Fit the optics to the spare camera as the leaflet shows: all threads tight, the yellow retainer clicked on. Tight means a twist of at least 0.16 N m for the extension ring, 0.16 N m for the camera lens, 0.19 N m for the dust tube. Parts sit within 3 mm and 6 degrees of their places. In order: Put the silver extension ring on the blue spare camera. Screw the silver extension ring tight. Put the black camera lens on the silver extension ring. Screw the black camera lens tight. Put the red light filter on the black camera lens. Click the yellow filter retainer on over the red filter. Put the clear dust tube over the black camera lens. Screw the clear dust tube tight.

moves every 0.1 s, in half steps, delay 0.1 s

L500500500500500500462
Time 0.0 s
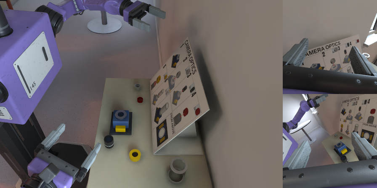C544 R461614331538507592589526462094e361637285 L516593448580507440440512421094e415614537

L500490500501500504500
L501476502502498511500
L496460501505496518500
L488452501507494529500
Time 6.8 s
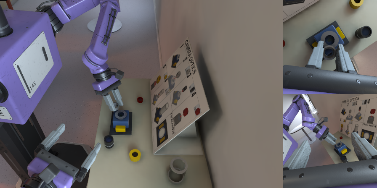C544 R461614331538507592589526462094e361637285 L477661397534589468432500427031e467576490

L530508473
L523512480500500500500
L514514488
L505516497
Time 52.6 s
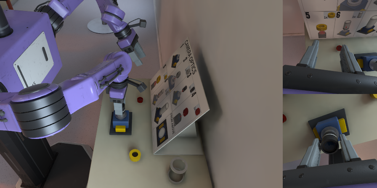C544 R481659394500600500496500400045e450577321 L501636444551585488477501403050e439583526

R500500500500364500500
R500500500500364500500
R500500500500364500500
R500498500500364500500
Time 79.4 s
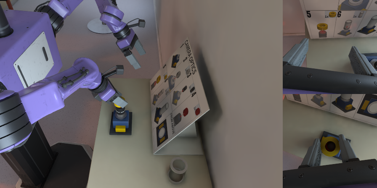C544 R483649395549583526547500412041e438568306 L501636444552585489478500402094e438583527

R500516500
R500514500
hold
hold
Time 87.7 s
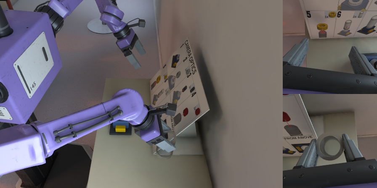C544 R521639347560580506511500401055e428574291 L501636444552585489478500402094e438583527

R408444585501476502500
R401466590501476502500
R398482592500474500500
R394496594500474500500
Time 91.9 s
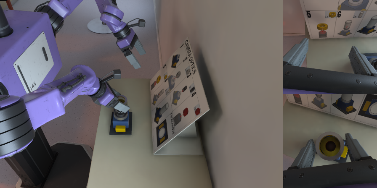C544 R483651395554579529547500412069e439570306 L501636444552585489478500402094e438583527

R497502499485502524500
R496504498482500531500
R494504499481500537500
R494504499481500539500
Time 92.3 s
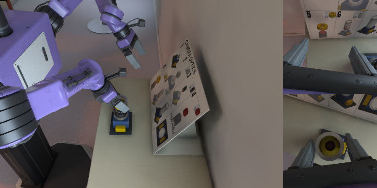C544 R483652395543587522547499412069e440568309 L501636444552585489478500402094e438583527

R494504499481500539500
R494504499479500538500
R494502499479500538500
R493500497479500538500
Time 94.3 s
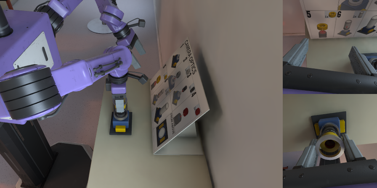C544 R481653394500600500495500400056e447568323 L501636444552585489478500402094e438583527

R498502501500644500500
R499502503500644500500
R499502503500644500500
R499502503500644500500
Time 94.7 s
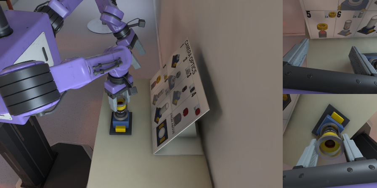C544 R481653394500600500423500436056e446566325 L501636444552585489478501402094e438583527

R499502503500644500500
R499502503502644499500e496488508
R499502503502636499500
R499502503502596499500
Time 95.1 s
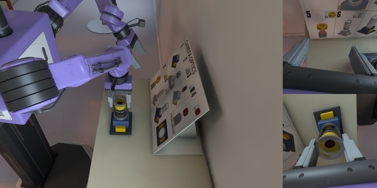C544 R481653394500600500401500513056e446565325 L501636444552585489478501402094e438583527

R501502502500552500500
hold
hold
hold
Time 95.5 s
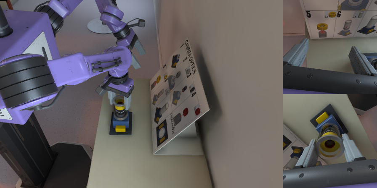C544 R481653394500600500410500544056e445564326 L501636444552585489478501402094e438583527

R501500502500480500510
R501500502500458500500
R501500502500420500500
R501500502500392500500
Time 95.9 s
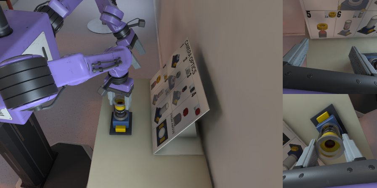C544 R481653394500600500406500533056e445564326 L501636444552585489478500402094e438583527

R499500503500372500500
R499500503500364500500
R500500500500362500500
R500500500500362500500
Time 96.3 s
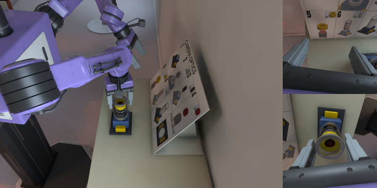C544 R481653394500600500407500463066e446566325 L501636444552585489478500402094e438583527

R502498499500364500500
R500498500500364500500e501502497
R500500500500364500500
R500500500500362500500
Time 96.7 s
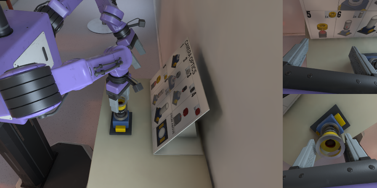C544 R481653394500600500461500408066e447567324 L501636444552585489478500402094e438583527

R500500500500362500500
R500500500500364500500
R500500500500364500500
R500500500500364500500
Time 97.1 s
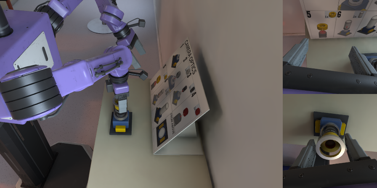C544 R481653394500600500538500407066e447568324 L501636444552585489478500402094e438583527

R500500500500364500500
R500500500500364500500
R500500500500364500500
R499500498500364500500e499500498
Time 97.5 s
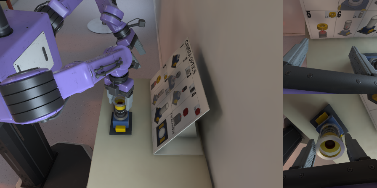C544 R481653394500600500592500461066e448569323 L501636444552585489478500402094e438583527

R499500498500364500500
R499500498500364500500
R500500500500362500500
R500500500500362500500
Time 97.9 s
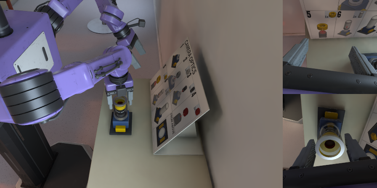C544 R481653394500600500593500538066e448569323 L501636444552585489478500402094e438583527

R500500500500364500500
R500500500500364500500
R500500500500364500500
R500500500500364500500
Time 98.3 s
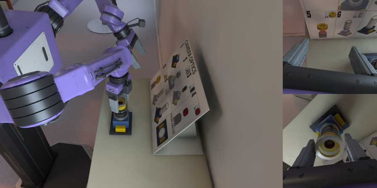C544 R481653394501600500538500592066e448570322 L501636444552585489478500402094e438583527

R500498500500364500500
R500500500498370501500
R500500500500406500500
hold
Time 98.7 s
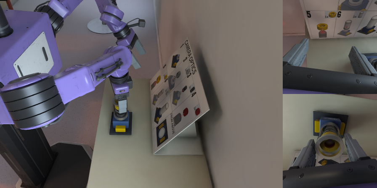C544 R481653394500600500463500593066e448571321 L501636444552585489478500402094e438583527

hold
hold
hold
R500500500500520500484e497492507
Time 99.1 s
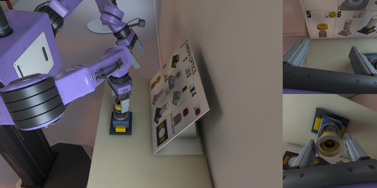C544 R481653394500600501451499587066e448571321 L501636444552585489478500402094e438583527

R500500500500542500500
R498500501500578500500
R498500501500606500500
R498500501500626500493
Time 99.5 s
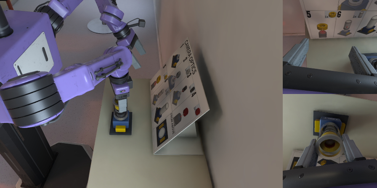C544 R481653394500600501476500597056e448570322 L501636444552585489478500402094e438583527

R498500501500634500500
R498500501500636500500
R498500501500636500500
R498500501501636502500
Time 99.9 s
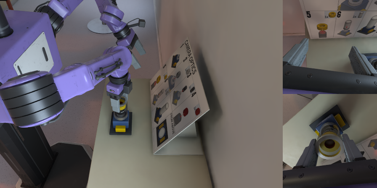C544 R481653394501600500550499587056e448570322 L501636444552585489478501402094e438583527

R499500503501636502500
R499500503501636502500
R499500503501636502500e499492506
R499500503501636502500
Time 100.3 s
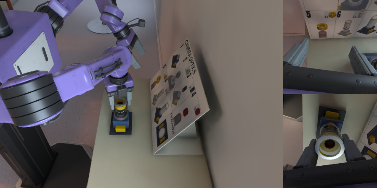C544 R481653394501600500597499526056e448570322 L501636444552585489478501402094e438583527

R499500503501636502500
R499500503501636502500
R499500503501636502500
R499500503501636502500
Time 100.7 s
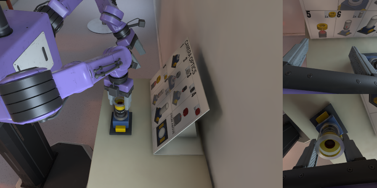C544 R481653394501600500587499450056e447569323 L501636444552585489478501402094e438583527

R501500502501636502500
R501500502501636502500
R501500502503636501500
R501500502502636499500e496492505
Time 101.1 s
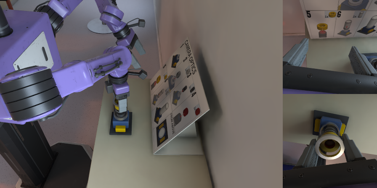C544 R481653394500600499526499404056e447568323 L501636444552585489478500402094e438583527

R501500502502636499500
R501500502502636499500
R501500502502636499500
R501500502502636499500
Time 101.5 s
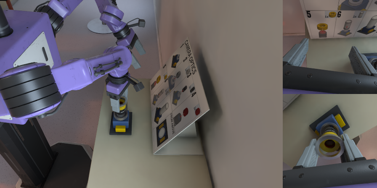C544 R481653394500600499450499413056e447567324 L501636444552585489478500402094e438583527

R501500502502636499500
R501500502502636499500e494488506
R501500502502636499500
R500500500502636499500
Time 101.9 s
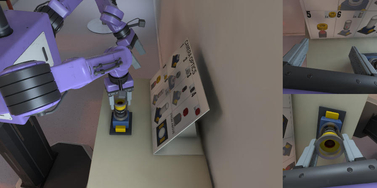C544 R481653394500600500404500474056e447566325 L501636444552585489478500402094e438583527

R500500500500628500500
R500500500500592500500
R500500500499550498500
hold
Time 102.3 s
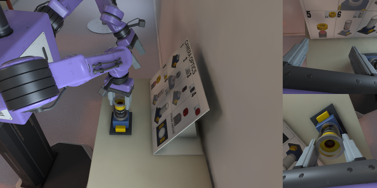C544 R481653394500600500408500539056e446565326 L501636444552585489478500402094e438583527

hold
hold
hold
R500500500499482498510
R500500500499458498500
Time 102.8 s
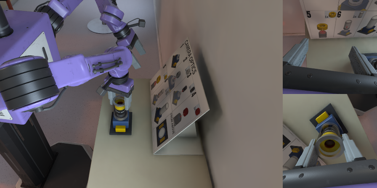C544 R481653394500600500409500542056e446564326 L501636444552585489478500402094e438583527

R500500500500422500500
R500498500500394500500
R500498500500374500500
R500500500500366500500
